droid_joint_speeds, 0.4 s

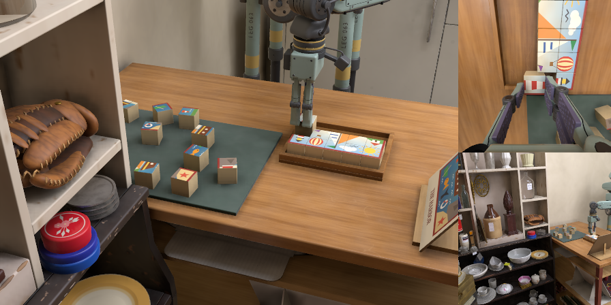R joints -80 108 82 114 70 90 -125, 635 148 77, 0 0 -100, 100 -1 0, 37. Torso joints 580. Base. Camera 1742 383 657, -80 -30 -52, -34 94 -1

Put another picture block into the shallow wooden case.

[0.00, -0.07, 0.06, 0.04, 0.09, -0.03, -0.02, 0.73, -0.001, 0.000, 0.000, 0.000]
